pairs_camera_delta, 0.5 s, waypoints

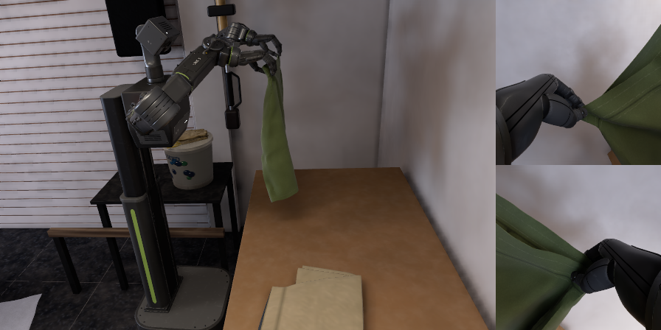R 72 -298 1245, 64 68 37, 77 -60 -22, 0, tips 15 42 100, 17 53 105, 3 49 104, -10 46 102, -23 48 92. L 119 -445 1543, 60 78 15, -72 45 53, 0, tips 15 -39 102, 16 -48 106, 4 -42 104, -10 -41 102, -23 -42 92. Base. Camera 888, -8 -90 -43

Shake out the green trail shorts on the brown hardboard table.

R: position x=+0 y=+0 z=+0 thumb thumb_x=+0 thumb_y=+10 thumb_z=-5 index index_x=+1 index_y=-12 index_z=-4 middle middle_x=+1 middle_y=-4 middle_z=-2 ring ring_x=+0 ring_y=+1 ring_z=+0 little little_x=+0 little_y=+0 little_z=+0 | L: position x=+0 y=+0 z=+0 thumb thumb_x=+0 thumb_y=-14 thumb_z=-7 index index_x=+1 index_y=+13 index_z=-5 middle middle_x=+0 middle_y=+3 middle_z=-2 ring ring_x=+0 ring_y=-1 ring_z=+0 little little_x=+0 little_y=+0 little_z=+0
